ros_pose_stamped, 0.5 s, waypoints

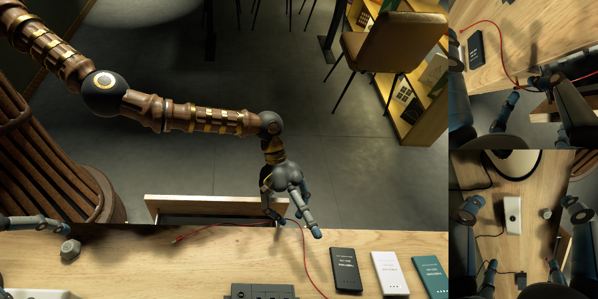R 678 -15 1059, 0 0 -100, 0 100 0, 195, tips 0 -110 179, 109 0 179, 0 109 179, -109 0 179. L 947 567 839, 61 -19 -76, -38 -92 -7, 32, tips 0 26 179, 146 0 157, 0 -26 179, -146 0 158. Camera 1061 171 1606, -44 44 -78, 69 72 1
right_pose: {position: {x: 0.6778, y: -0.0154, z: 1.0590}, orientation: {x: 0.000, y: -1.000, z: 0.001, w: 0.001}}
right_gripper: {position: 0.1954}
right_thumb: {thumb_x: 0.0000, thumb_y: -0.1096, thumb_z: 0.1789}
right_index: {index_x: 0.1094, index_y: 0.0000, index_z: 0.1790}
right_middle: {middle_x: 0.0000, middle_y: 0.1094, middle_z: 0.1790}
right_ring: {ring_x: -0.1094, ring_y: 0.0000, ring_z: 0.1790}
left_pose: {position: {x: 0.9472, y: 0.5666, z: 0.8394}, orientation: {x: 0.920, y: -0.191, z: 0.341, w: 0.035}}
left_gripper: {position: 0.0318}
left_thumb: {thumb_x: 0.0000, thumb_y: 0.0258, thumb_z: 0.1789}
left_index: {index_x: 0.1464, index_y: 0.0000, index_z: 0.1571}
left_middle: {middle_x: -0.0001, middle_y: -0.0256, middle_z: 0.1789}
left_ring: {ring_x: -0.1459, ring_y: 0.0000, ring_z: 0.1577}

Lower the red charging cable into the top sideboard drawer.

right_pose: {position: {x: 0.6778, y: -0.0156, z: 1.0588}, orientation: {x: 0.000, y: -1.000, z: 0.001, w: 0.000}}
left_pose: {position: {x: 0.9475, y: 0.5660, z: 0.8165}, orientation: {x: 0.920, y: -0.191, z: 0.341, w: 0.033}}
left_gripper: {position: 0.0320}
left_thumb: {thumb_x: 0.0000, thumb_y: 0.0260, thumb_z: 0.1793}
left_index: {index_x: 0.1463, index_y: 0.0000, index_z: 0.1572}
left_middle: {middle_x: -0.0001, middle_y: -0.0259, middle_z: 0.1791}
left_ring: {ring_x: -0.1459, ring_y: 0.0000, ring_z: 0.1584}
